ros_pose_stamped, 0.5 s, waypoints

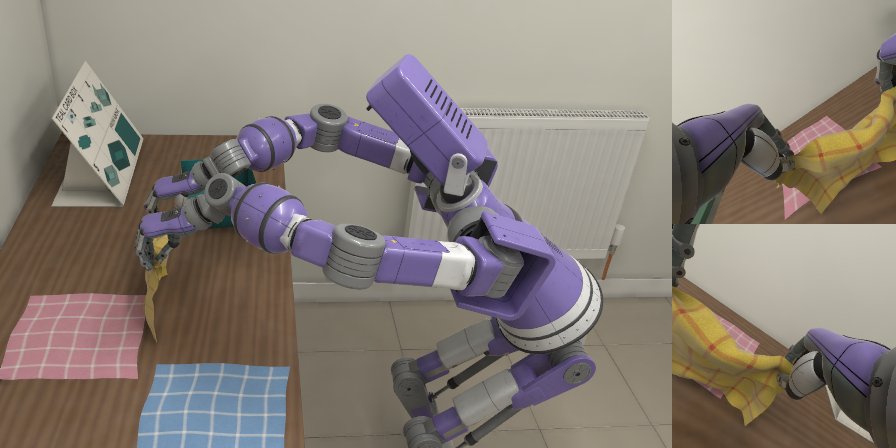R 762 -116 162, 29 0 -96, 96 0 29, 0, tips 19 49 119, 21 63 125, 4 58 125, -12 56 122. L 760 77 200, 29 0 -96, -96 0 -29, 0, tips 16 -34 124, 21 -48 125, 5 -46 125, -13 -47 122. Base. Camera 551 1277 1051, -11 -84 -54, -99 10 6
right_pose: {position: {x: 0.7618, y: -0.1161, z: 0.1617}, orientation: {x: 0.700, y: 0.699, z: 0.103, w: 0.106}}
right_gripper: {position: 0.0000}
right_thumb: {thumb_x: 0.0185, thumb_y: 0.0488, thumb_z: 0.1189}
right_index: {index_x: 0.0213, index_y: 0.0632, index_z: 0.1253}
right_middle: {middle_x: 0.0038, middle_y: 0.0584, middle_z: 0.1247}
right_ring: {ring_x: -0.0123, ring_y: 0.0559, ring_z: 0.1218}
left_pose: {position: {x: 0.7599, y: 0.0772, z: 0.2003}, orientation: {x: -0.699, y: 0.700, z: -0.104, w: 0.106}}
left_gripper: {position: 0.0000}
left_thumb: {thumb_x: 0.0163, thumb_y: -0.0341, thumb_z: 0.1240}
left_index: {index_x: 0.0209, index_y: -0.0476, index_z: 0.1247}
left_middle: {middle_x: 0.0049, middle_y: -0.0463, middle_z: 0.1248}
left_ring: {ring_x: -0.0125, ring_y: -0.0472, ring_z: 0.1220}
base: {forward: 0.0000, left: 0.0000, turn_left: 0.000}

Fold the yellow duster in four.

right_pose: {position: {x: 0.7191, y: -0.1162, z: 0.1192}, orientation: {x: 0.702, y: 0.700, z: 0.095, w: 0.097}}
right_thumb: {thumb_x: 0.0184, thumb_y: 0.0646, thumb_z: 0.1109}
right_index: {index_x: 0.0200, index_y: 0.0462, index_z: 0.1188}
right_middle: {middle_x: 0.0044, middle_y: 0.0499, middle_z: 0.1208}
left_pose: {position: {x: 0.7085, y: 0.0777, z: 0.1559}, orientation: {x: -0.701, y: 0.700, z: -0.095, w: 0.095}}
left_thumb: {thumb_x: 0.0192, thumb_y: -0.0668, thumb_z: 0.1090}
left_index: {index_x: 0.0187, index_y: -0.0287, index_z: 0.1156}
left_middle: {middle_x: 0.0050, middle_y: -0.0372, middle_z: 0.1195}
left_ring: {ring_x: -0.0125, ring_y: -0.0480, ring_z: 0.1219}
base: {forward: 0.0000, left: 0.0004, turn_left: 0.000}
